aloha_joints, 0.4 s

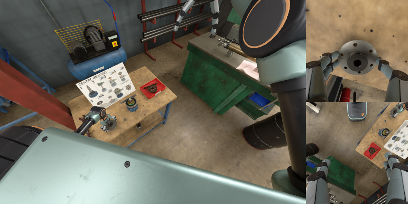R joints 113 -19 4 8 -115 -69, 621 -28 674, 0 0 -100, 0 100 0, 126, tips 0 -75 146, 12 74 147, -12 74 147. L joints -13 32 85 33 -73 157, 329 436 32, -1 0 -100, 94 -34 -1, 85, tips 0 53 146, 12 -49 147, -12 -49 147. Torso joints 929. Base. Camera 121 20 857, 53 13 -84, 24 -97 0
[-0.235, 0.555, 1.491, 0.568, -1.274, 2.748, 0.68, 0.000, 0.053, 0.146, 0.012, -0.049, 0.147, -0.012, -0.049, 0.147, 1.964, -0.331, 0.072, 0.138, -2.013, -1.204, 1.00, 0.000, -0.075, 0.146, 0.012, 0.074, 0.147, -0.012, 0.074, 0.147, 0.929, 0.000, 0.000, 0.000]

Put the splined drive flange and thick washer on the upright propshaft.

[-0.248, 0.596, 1.585, 0.596, -1.339, 2.800, 0.56, 0.000, 0.024, 0.143, 0.012, -0.023, 0.144, -0.012, -0.023, 0.144, 1.987, -0.330, 0.031, 0.144, -1.994, -1.208, 1.00, 0.000, -0.075, 0.146, 0.012, 0.074, 0.147, -0.012, 0.074, 0.147, 0.929, 0.000, 0.000, 0.000]
